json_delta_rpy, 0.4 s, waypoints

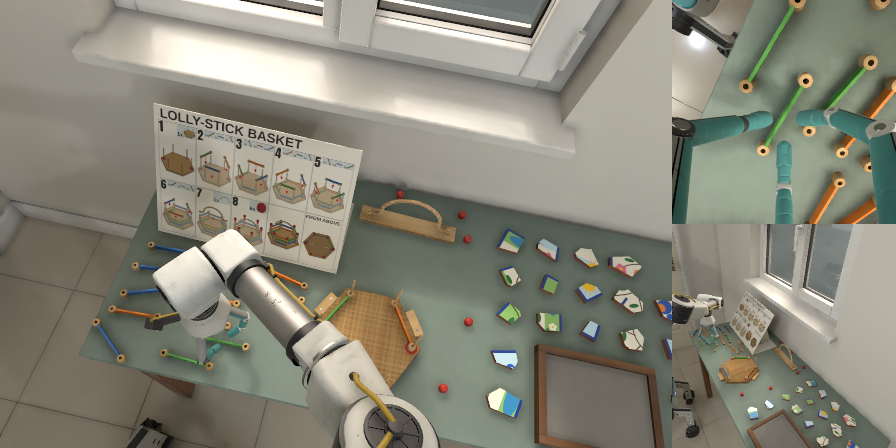R 447 -73 48, 0 0 -100, 99 17 0, 27, tips 0 -20 199, 17 10 200, -17 10 199. Base. Camera 287 -320 972, 46 12 -88, 36 -93 6

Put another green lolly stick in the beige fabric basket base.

{"arm": {"position": {"x": 0.5, "y": -0.4, "z": -9.8}, "rotation": {"roll": 0.1, "pitch": -0.2, "yaw": 0.0}, "grip": 0.14, "thumb": {"thumb_x": 0.0, "thumb_y": 2.5, "thumb_z": 0.0}, "index": {"index_x": -2.5, "index_y": -1.6, "index_z": 0.0}, "middle": {"middle_x": 2.0, "middle_y": -1.6, "middle_z": 0.0}}, "base": {"forward": 0.0, "left": 0.2, "turn_left": 0.0}}
